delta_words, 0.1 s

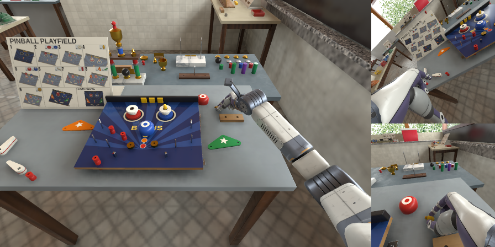R 152 518 643, -55 79 28, 44 0 90, 1, tips 15 34 124, 17 57 126, 6 44 64, -10 41 57, -21 41 51. L -503 328 140, 0 100 0, 12 0 -99, 72, tips 15 13 123, 15 -106 124, 6 -43 75, -10 -40 66, -22 -39 59. Base. Head -13 44. Camera 1334, 0 70 72, 100 0 0

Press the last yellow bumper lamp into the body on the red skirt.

R left 1 up 26 tipaway 0 close 1t501507498i500493497m500501499r499501500l500500500 L right 0 close 1t500500500i500500500m500500500r500500500l501501500 B500500500
